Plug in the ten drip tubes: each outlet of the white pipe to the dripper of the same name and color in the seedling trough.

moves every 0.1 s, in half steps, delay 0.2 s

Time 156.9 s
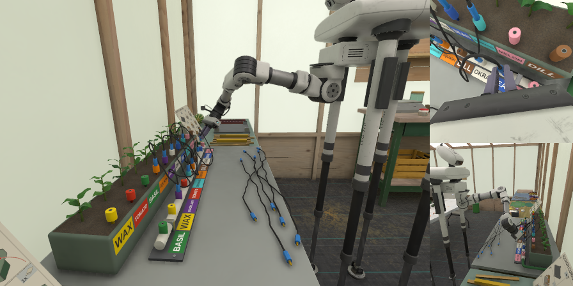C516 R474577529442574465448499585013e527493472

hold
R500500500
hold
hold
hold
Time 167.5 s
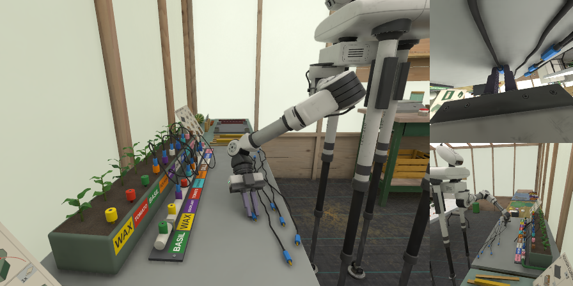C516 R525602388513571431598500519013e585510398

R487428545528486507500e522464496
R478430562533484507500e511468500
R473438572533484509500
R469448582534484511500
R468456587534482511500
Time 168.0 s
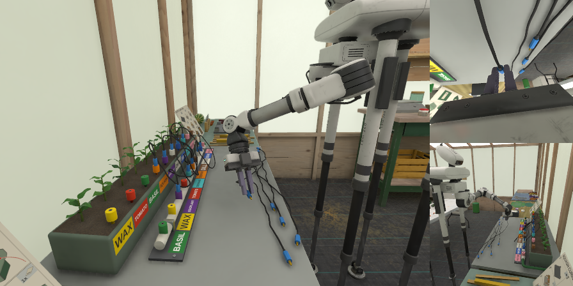C516 R521586398515585450596501529013e589503397

R467464589535482513500e490510502
R465468590535484513500e490512502
R463472591533484515500e486516503
R462476593533484515500
R460478592532484518500
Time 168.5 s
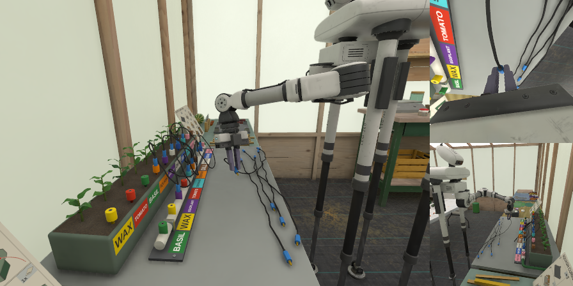C516 R513575421509597479590500543013e588504397

R458482593532484518500
R456486593532484518500e486534503
R456488593531484520500e482532504
R455490591529484521500e487540505
R453492592529484521500e482546509
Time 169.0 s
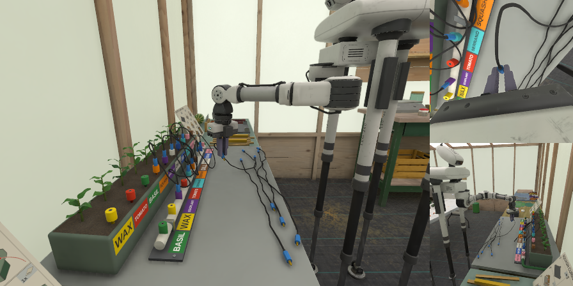C516 R502570445495600508583500556013e584511398

R449496592530484523500e482542509
R446500590528484524500
R446504589528484524500
R442506586529484526500
R438516581527484526500
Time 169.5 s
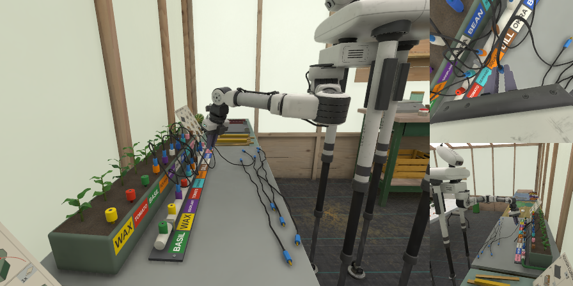C516 R489569468473592530574500567013e579522401

R436524575525484527500e481562524
R442534556522486524500e489560523
R453538535517488522500
R472536517510492515500
R488526507505496509500
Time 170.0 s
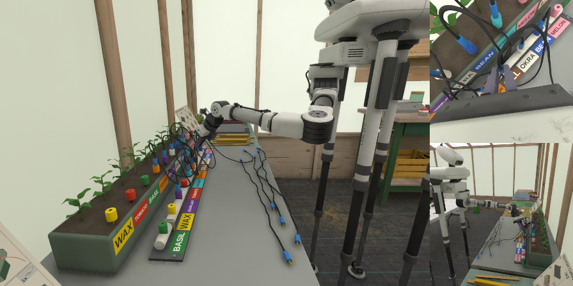C516 R473574486450575543564499577013e574537406

R496514500503498503500
hold
hold
hold
hold
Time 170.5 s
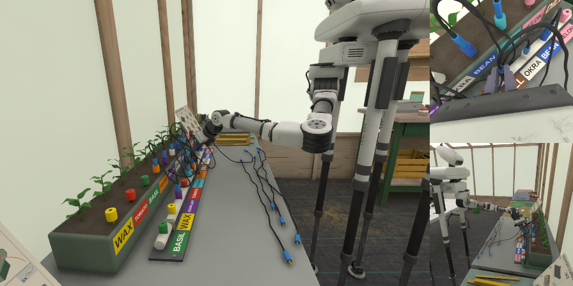C516 R470578487445571544562499579013e575545408

hold
hold
hold
hold
R503506501501500504500
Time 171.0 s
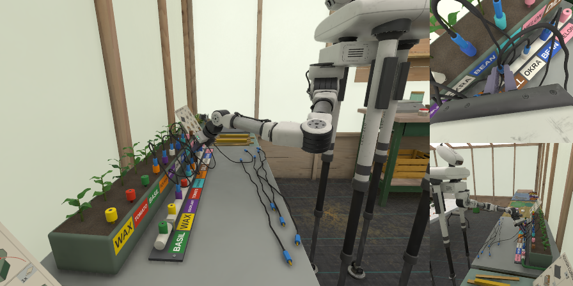C516 R470578487445571544562499578013e575545408

R505512502
R504516500503500503500
R501514497
R495510491
R489504487
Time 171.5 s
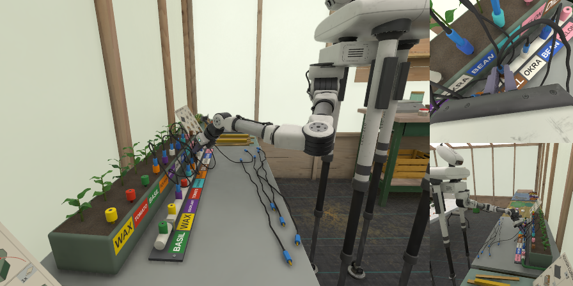C516 R471581487443569545562500578013e577547408

R486500484
R487500483
R491502488
R496502495
R501498504
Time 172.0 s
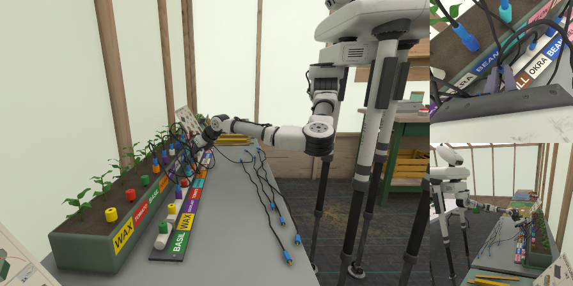C516 R468582483443569545562500578013e577547408

R505492509
R511486513
R514486514e499488496
R511490513e499490496
R505494507
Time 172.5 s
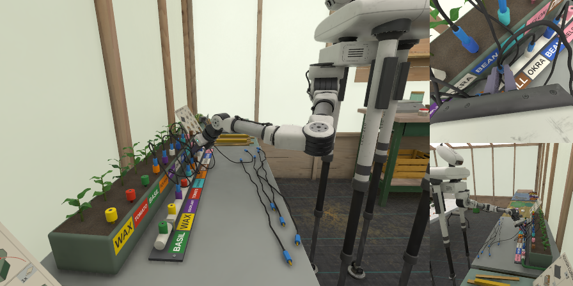C516 R470580485443569545562500579013e577547408

hold
R501498502
hold
hold
hold
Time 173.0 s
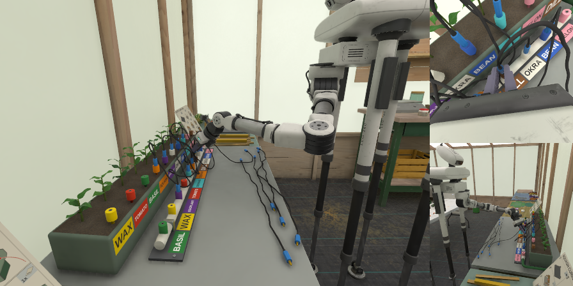C516 R471579487443569545562500578013e576546408

R500506500
R502512499
R502514499
R500514500
R500514500
R501512502497502499500
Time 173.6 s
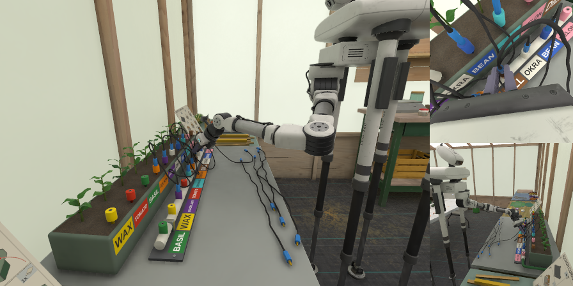C516 R471581487443569545562500578013e577547408

R500512500
R500516500
R500522500499500496500
R501524502
R501528502498500494500
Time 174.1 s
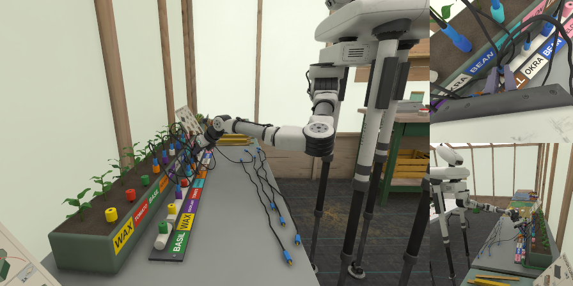C516 R471583487443569545563501578013e577548409

R503532501495500493500
R503536501495500491500
R501536502
R503532501497500491500
hold
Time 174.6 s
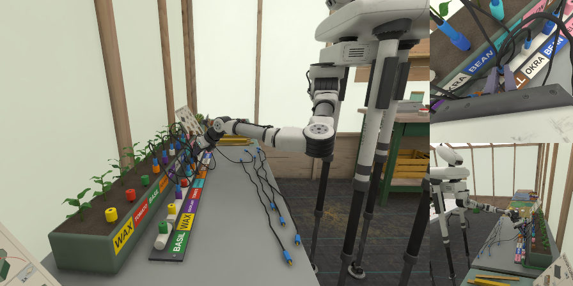C516 R471584487443569545562501578013e577549409

R503532501
hold
R503530501
R502522499497500493500
R502512499500500496500
R500504500501500497500
R500496500502500499500
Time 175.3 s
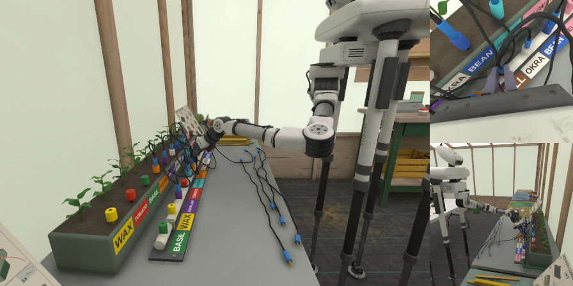C516 R471584487443569544562501578013e577549409

hold
hold
R500498500500500500513
hold
R502500499
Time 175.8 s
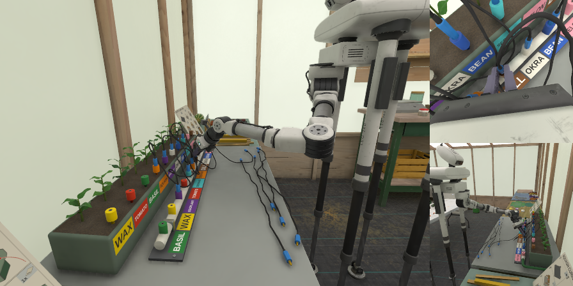C516 R471584487443569545562500578013e577549409

R502500499502500499500
hold
hold
hold
hold
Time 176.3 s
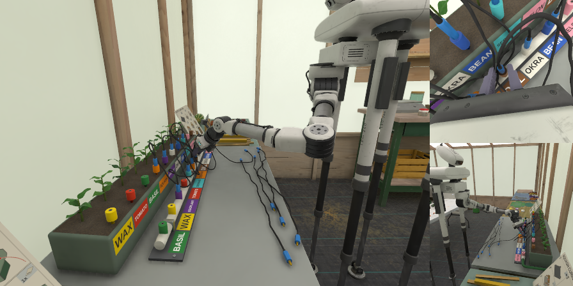C516 R471584486444569545562500578026e577549409

R512482491499500498504e507484489
R522462483497498497500e512468481
R531442480489494489500e498440477
R532434484483492477500e475422484
R533430492478490470500e457408493
R531432497477486468500e446404505
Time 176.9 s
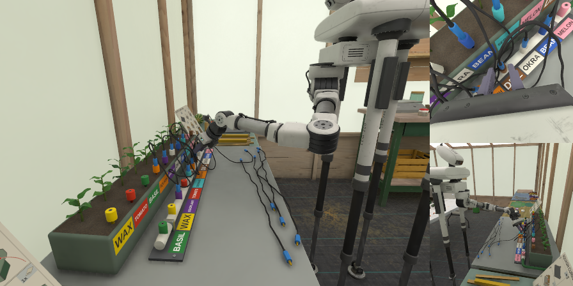C516 R475578484445572542561500579030e578543406

R534432505477484468500e444404515
R534434511478484470500e444410523
R537438520480482469500e444414532
R540442528482480468500e446420537
R545448534484480468500e448428543
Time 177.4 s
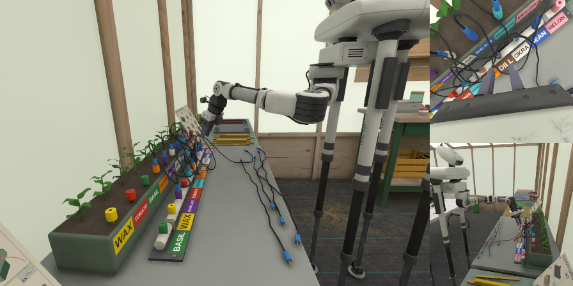C516 R484560484464591521551500586030e566519407

R547456540486478467500e448440549
R549464546486476469500e449450553
R551472551489476470500e455460551
R553482555491474469500e458470552
R551488556493472470500
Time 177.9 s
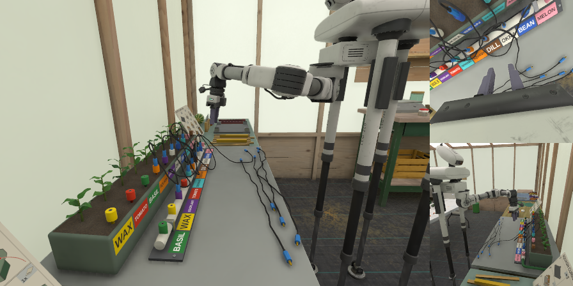C516 R496547494489599504534500594030e552502419

R551494558494472472500
R551498558496472472500
R551502558497470474500
R551508556499468475500e477502534
R549512556502468476500e482506526
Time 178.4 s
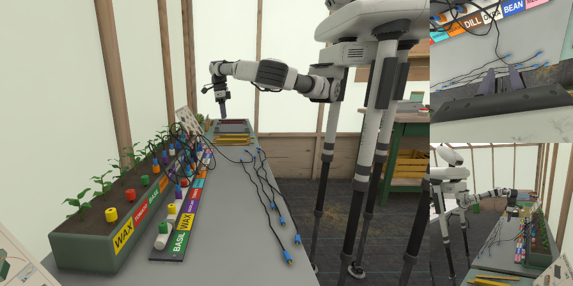C516 R509544509515599498511500599030e542497432

R548516555502466476500
R546520555502466478500
R546524553505464479500
R544528550506464483500
R542532549506464483500
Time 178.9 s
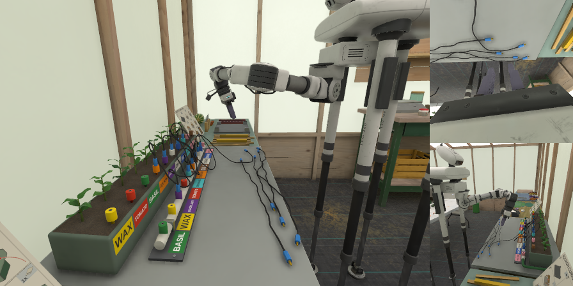C516 R521547523535593506481501598030e537500438

R538536545507464485500e501532491
R536540544510464486500e506532483
R534544539510462486500e509534479
R530548536510462488500
R525550531509462490500
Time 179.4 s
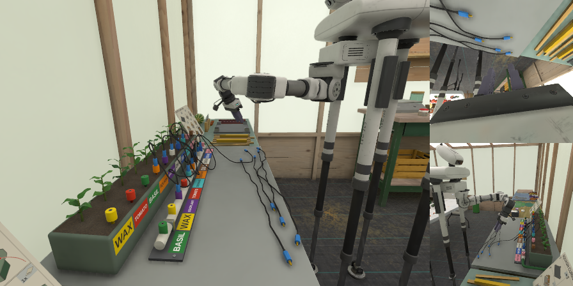C516 R531556536544586525451500587030e537508437

R523554528509462490500
R519554523510460492500
R518554521510460492500e523530470
R515554518509460495500e524528472
R512556515507460495500e524526472
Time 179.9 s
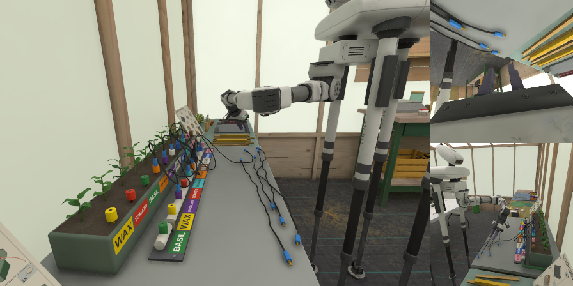C516 R538571544539579548422500563030e542520430

R509556512507460497500e524522474
R507558508507460497516e524520474
R505556507508460499500e523518476
R504554505508462499500e519514482
R503546503506466500500e517516483
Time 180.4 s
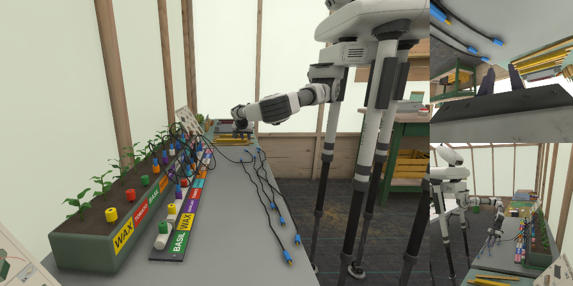C516 R540584547523574563406500535030e547525424

R501536502504472499500e515522488
R501524502502480499500e516532492
R498514501502488499500e518534491
R500508500e513526495
Re506512498
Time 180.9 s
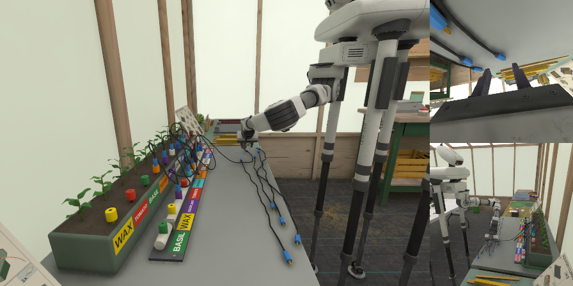C516 R541595548506571571400500508046e551531421

R500500500
hold
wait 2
R500508500500498500485
R498516501e510526498
R498522501e515536499
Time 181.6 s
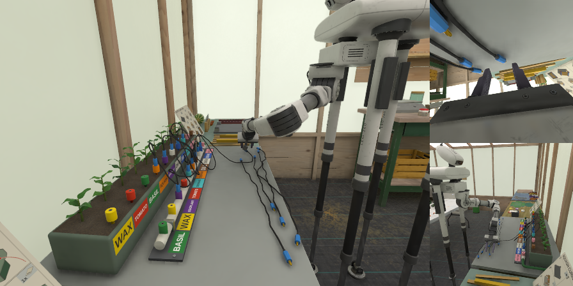C516 R541596548504570571400500506046e553534420

R498524501e515538501
R500524500e511526500
R500518500e505516502
hold
R500504500
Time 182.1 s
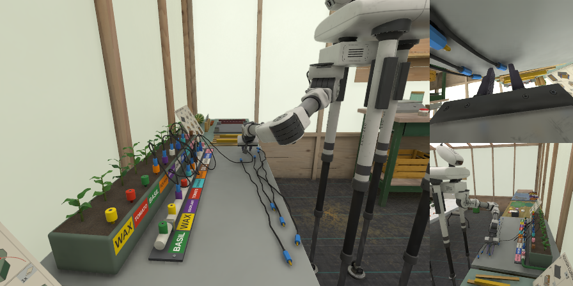C516 R540602548504570571400500505031e556542421

R500504500498500501469
hold
hold
hold
hold
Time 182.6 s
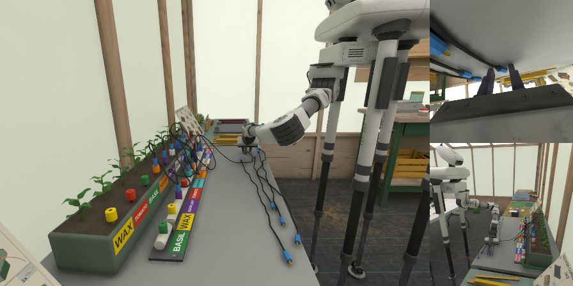C516 R540602548503570571400500505031e556542421

hold
hold
hold
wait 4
R498484501496504500500
R497462499490508502500
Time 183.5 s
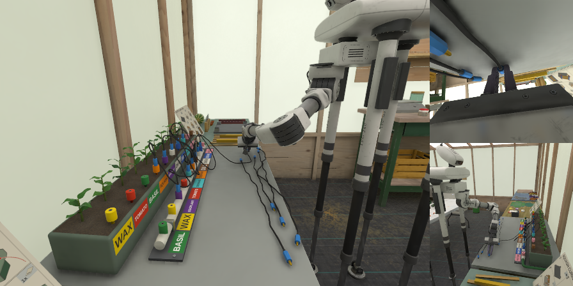C516 R541602548503570571400500505013e556542421

R493438498480512503500
R489426498472516504500e439410538
R483418500468520506500e435394548
R478418499466520506500e441394558
R472420500467520508500
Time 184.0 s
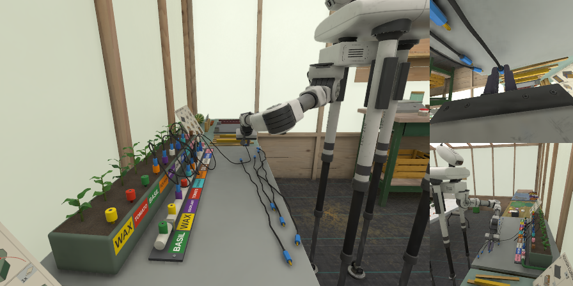C516 R539591548508579561401500513013e548530425

R466420500469520507500
R460424500469522509500
R453428500467522510500e472416568
R445432501468520512500
R441436501469520514500
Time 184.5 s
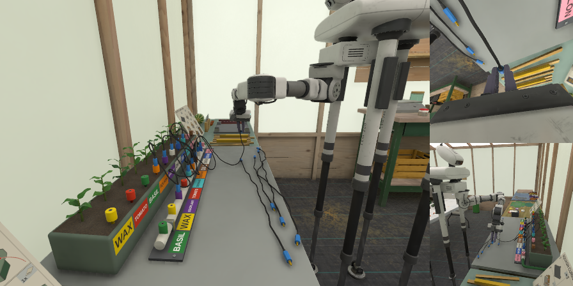C516 R532570548511593534405500531013e536506439

R434442501470520516500
R430446502470520518500
R424454503470520518500e494450569
R422462502471520519500e495456568
R417468501473520519500e497466565
